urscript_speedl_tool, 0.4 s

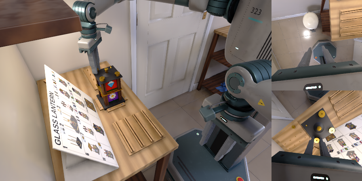R -193 438 654, 0 100 0, -22 0 -98, 22. L 224 452 250, 0 100 0, -50 0 86, 46. Base. Camera 630, 0 66 75, 100 1 0

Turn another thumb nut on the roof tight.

speedl(in_tool([-0.001, -0.001, 0.000, 0.00, 0.00, 2.05]), a=5) # right
rq_move(227) # right
speedl(in_tool([0.000, 0.000, 0.000, 0.00, 0.00, 0.00]), a=5) # left
rq_move(164) # left
set_base([0.000, 0.000, 0.000])
